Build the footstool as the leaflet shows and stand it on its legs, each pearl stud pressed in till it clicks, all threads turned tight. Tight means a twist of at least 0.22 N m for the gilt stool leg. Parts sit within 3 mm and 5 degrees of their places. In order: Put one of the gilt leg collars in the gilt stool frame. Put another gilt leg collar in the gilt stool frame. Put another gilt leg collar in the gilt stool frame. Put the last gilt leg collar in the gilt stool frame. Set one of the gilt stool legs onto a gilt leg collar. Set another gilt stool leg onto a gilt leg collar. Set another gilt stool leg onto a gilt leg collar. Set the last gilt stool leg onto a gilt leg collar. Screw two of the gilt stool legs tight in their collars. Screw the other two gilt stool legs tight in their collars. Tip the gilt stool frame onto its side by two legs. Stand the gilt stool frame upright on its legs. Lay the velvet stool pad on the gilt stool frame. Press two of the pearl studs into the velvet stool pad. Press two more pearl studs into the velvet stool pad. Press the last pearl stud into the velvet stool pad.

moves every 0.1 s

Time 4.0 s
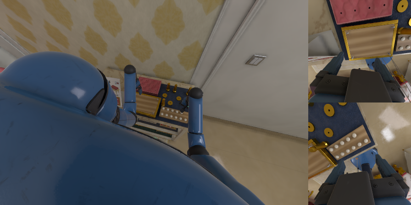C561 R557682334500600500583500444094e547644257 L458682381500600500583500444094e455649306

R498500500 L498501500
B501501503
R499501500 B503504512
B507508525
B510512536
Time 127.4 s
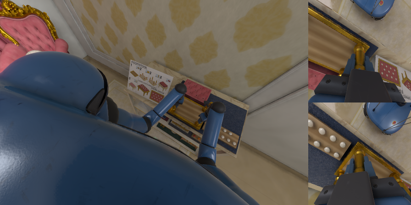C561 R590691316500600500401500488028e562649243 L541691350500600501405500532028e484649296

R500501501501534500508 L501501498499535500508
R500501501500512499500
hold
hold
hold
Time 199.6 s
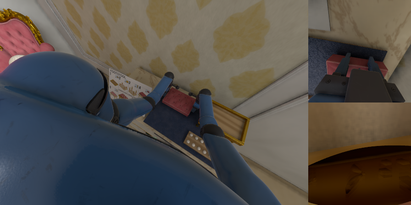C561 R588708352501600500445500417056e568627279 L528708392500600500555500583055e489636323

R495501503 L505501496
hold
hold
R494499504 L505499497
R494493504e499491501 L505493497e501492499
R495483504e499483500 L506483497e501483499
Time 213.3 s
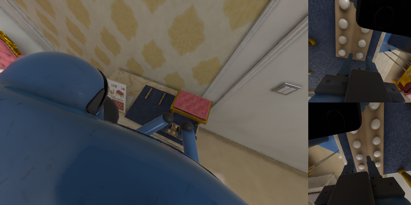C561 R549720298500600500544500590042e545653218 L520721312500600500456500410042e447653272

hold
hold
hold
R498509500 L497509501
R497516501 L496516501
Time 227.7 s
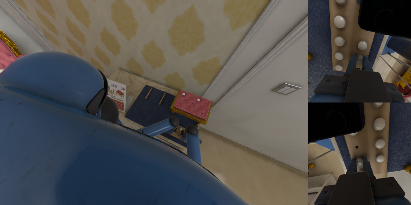C561 R558727293500600500544500590022e545653215 L529727308500600500456500410022e454653276

R499484501 L498484500
R500473502 L500473502
R501463504 L502463505
R506454511 L507455512
R512450519 L512450519
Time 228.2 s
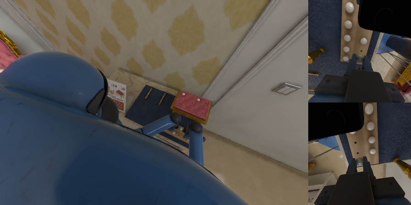C561 R560710296500600501544499590022e545653217 L531710310500600500456500410022e455653277

R518451527 L518451527500500500500
R522454533 L523455533
R525457538503500499500 L526458537502500497500
R527461540506500497500 L528461539504500494500
R529469542506500497500 L530469542504500494500
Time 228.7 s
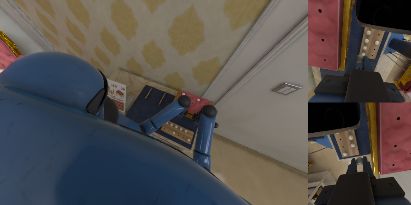C561 R573685314501600505544495590022e550651237 L544685328505600503456505410022e472651287

R531478545504500498500 L532478544503500496500
R533488547500500500500 L534489547500500501500
R534497547495501501500 L534498549497500505500
R534502547494500501500 L533502548497500505500
R532503545496500501500 L531502545498500503500
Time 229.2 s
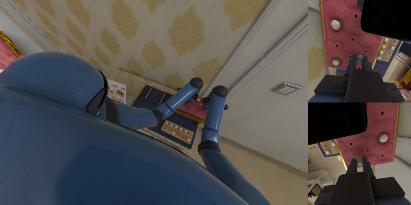C561 R592679339501600502544498590022e561638265 L563679354502600501455501410022e495639307

R525502536498500501500 L525501536499500502500
R518500526 L517500526
R510499516 L510500515
R505500509 L504500508
R501501504 L500501503
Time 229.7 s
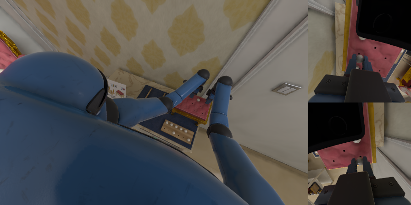C561 R602680353500600500544500590022e569624279 L573679368500600500455500410022e507626318

hold
hold
hold
R498500499 L498500499
hold
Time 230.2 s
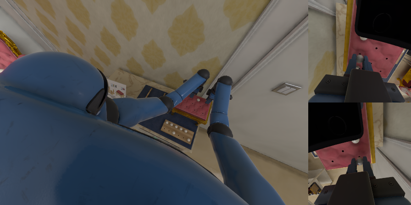C561 R603680354500600500544500590022e569623279 L574680368500600500455500410022e507626318

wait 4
L497500499
hold
hold
hold
R498502499 L497502499
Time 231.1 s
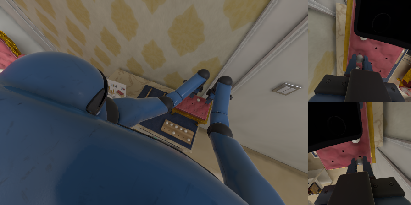C561 R603680354500600500544500590022e569623279 L574680368500600500455500410022e507626318

R499504499 L497504499
R499505499 L498505499
R498504499 L498504499
R498504499 L498504499
R498505499 L497505499
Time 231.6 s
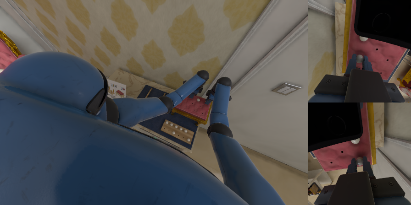C561 R603682353500600500544500590022e569624279 L574682368500600500455500410022e507626318

R498505499 L497504499
R498504499 L497504499
hold
hold
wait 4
R498500498
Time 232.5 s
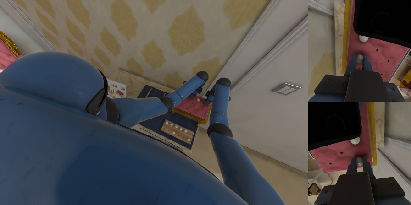C561 R603684353500600500544500590022e569624279 L574684368500600500455500410022e507626318

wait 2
R498500499
L497501499
R498505499 L497505499
R498510499 L497510499
R498512499 L497512499
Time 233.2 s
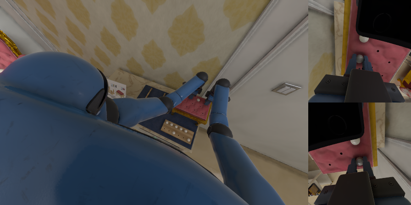C561 R603685353500600500544500590022e569624279 L574685368500600500455500410022e507626318

R498513499 L496513499
R498514499 L496514499
L496513499
hold
hold
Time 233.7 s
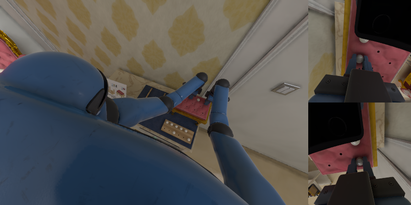C560 R604686355500600501544499590022e571623281 L575686369501600501455501410022e508626320

R498506498499500500512 L497506499499499501512
R498501498499500500520 L497501499499499501520
R498499498 L497500499
hold
hold
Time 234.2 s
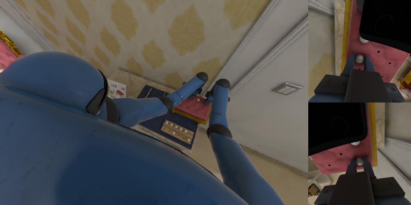C561 R602685353500600500544499590031e569624278 L574686367500600500456500410039e507626317

hold
L497499498
R498498499 L497497498
R496486495 L495486495
R492475488 L492476488
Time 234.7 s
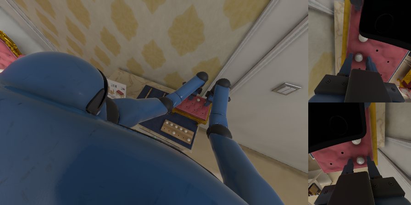C561 R602683352500600500545500590042e568625277 L573683367500600500456500410042e506627317

R483480473 L484480472
R475491457 L475491457
R470502447501500500500 L469502447
R467509444502500499500 L467510443
R466514443503500498500 L467515442500500499500
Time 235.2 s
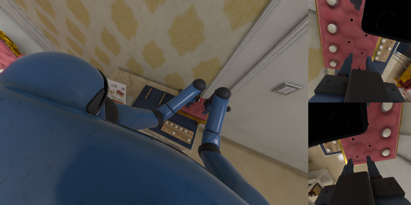C561 R592678333501600502545497589042e559643256 L563678347500600501456501410042e492642301

R467516443503500499500 L467516442501500497500
R467520443 L467520443
R467524444498500501500 L468524444
R470533448495500501500 L470534449498500501500
R474544455495500502500 L473544456498500502500
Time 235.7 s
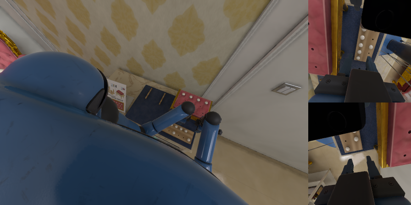C561 R574691300502600503545496589042e547653224 L545691314503600502456503410042e468652283

R480552466496500502500 L479552467498500502500
R487555478 L486556478
R492547488 L492548488
R496534495 L496534495
R498522499 L498522499
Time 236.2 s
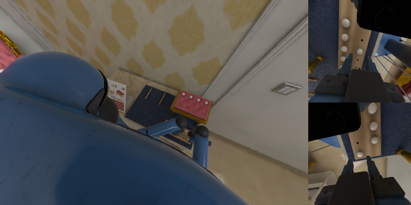C561 R568716288500600500545500589042e544653211 L539716303500600500456500410042e459653278

R498514499 L498514499
R498508499 L498508500
hold
hold
hold
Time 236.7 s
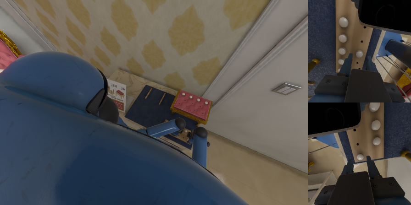C561 R568720288500600500545500589042e544653211 L539720303501600500456500410042e459653278

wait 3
R498501501
hold
hold
R499510501 L499510500
R499519501 L500519499
R499518501 L499518499500501501500
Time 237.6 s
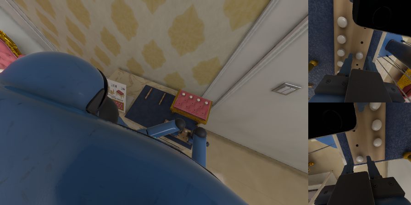C561 R568724288500600500545500589042e544653212 L539724303501600500456500410042e460653278

R499513500 L498513500
R498507500 L498508500
R498503500 L498503500
hold
R498500500500499499460 L499500500500500499460
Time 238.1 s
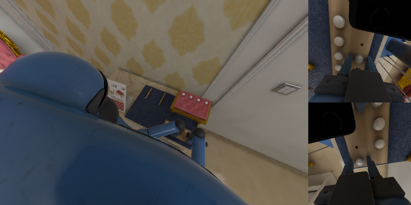C561 R568727288500600500545500589042e544653213 L539727303500600500456500410042e460653279

R498500500500499499460 L499501500500500499460
R498500500500500500460 L498501500500500500460
hold
L499500500500500500466
R498501500500500500474
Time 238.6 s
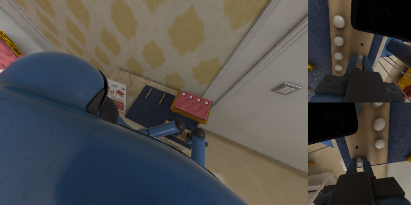C561 R568727288500600500544500590022e544653213 L539727302500600500456500410022e460653278

L498501500
hold
hold
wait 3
R499494500 L499494500
R499486501 L499486500
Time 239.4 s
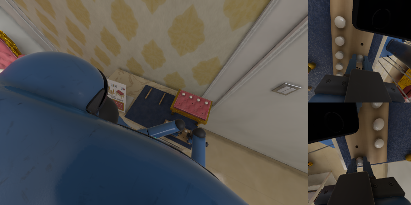C561 R568725288500600500544500590022e544653212 L539725303500600500456500410022e460653278

R499475502 L499475502
R499466504 L500466505
R502456512 L502456511
R505450520 L506450520
R509450529 L510451530
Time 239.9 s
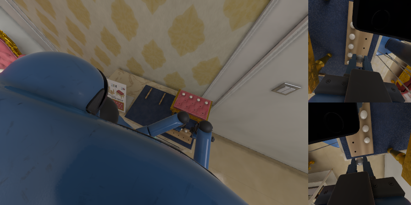C560 R571703295500600500544500590022e545653217 L542702309501600500455500410022e462653280

R513453537500500500500 L513454537500500500500
R515456543503500499500 L516456542502500497500
R515460546506500497500 L517460545504499494500
R516467549507500497500 L518468549504499494500
R518476552505500498500 L519476553503500496500
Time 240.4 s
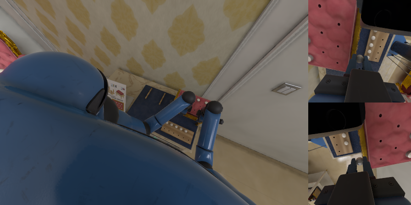C561 R580681320503600508544491589022e552650240 L551681334508600504456507410022e477650290

R519488553499500500500 L519488554500500501500
R518497552495500502500 L518498553498500505500
R516502545494500502500 L515502546497500506500
R512503535496500501500 L512502535498500504500
R506501522498500501500 L507501522499500502500
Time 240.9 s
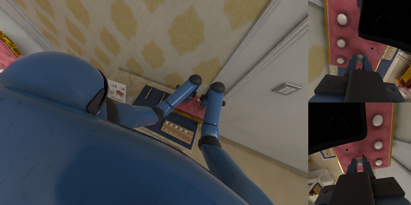C561 R588680342500600500544500590022e560636266 L560680356500600500456500410022e494639307

R502500511 L502500511
R499500503 L499500503
R498500500 L498500500
hold
hold
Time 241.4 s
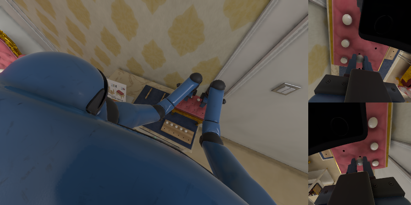C561 R590680346500600500544500590022e562633271 L561680360500600500456500410022e497637311

hold
hold
hold
hold
hold
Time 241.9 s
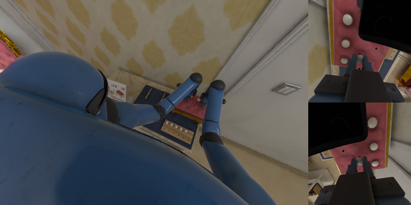C561 R590680346500600500544500590022e562633271 L561680360500600500456500410022e496637311

hold
hold
hold
R498501499 L498502499
R498503499 L498503499
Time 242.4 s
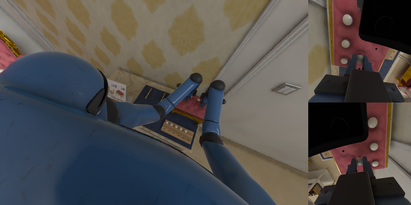C561 R590680346500600500544500590022e562633270 L561680360500600500456500410022e496637310

R498504499 L498504499
R498505499 L498505499
R499505500 L497506499
R499505500 L498505500
R498505500 L498505500
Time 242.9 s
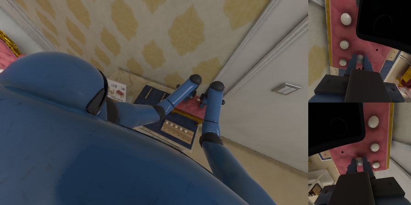C561 R590683346500600500544500590022e562634270 L561683360500600500456500410022e496637310

R498505500 L498505500
R498503499
R498501499
hold
L498501500
hold
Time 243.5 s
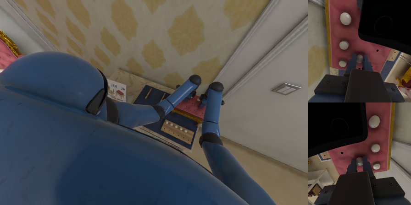C561 R590684346500600500544500590022e562634270 L561684360500600500456500410022e496637310

R499503500 L498503499
R499508500 L498507499
R498511500 L498511499
R498512499 L498512500
R498514499 L498514500
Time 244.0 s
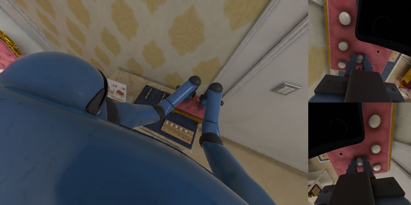C560 R591686347501600501544499590022e563634272 L562686361500600501456501410022e497638311

R498514499499500500500
hold
hold
R498507499498500501512 L498507499499500500512
R498501499498500501520 L498502499499500500520
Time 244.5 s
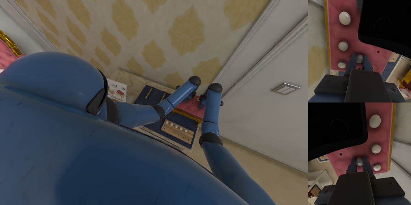C560 R590686347501600501544499590022e562634271 L562686361501600501456501410022e496638311

R498500499 L498501500
hold
L498500499500500500500
L498499499
hold
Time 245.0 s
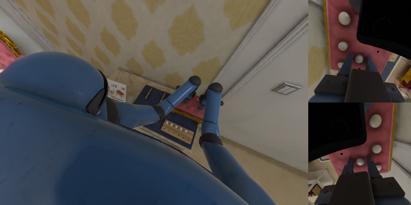C561 R590685346500600500544500590042e562634270 L561685360500600500456500410042e496638310

R498498500 L498499500
R495487497 L495487497501500498500
R490476492501500500500 L490475492502500497500
R476478479504500499500 L476477479504500495500
R463486466506500498500 L463487466505500494500
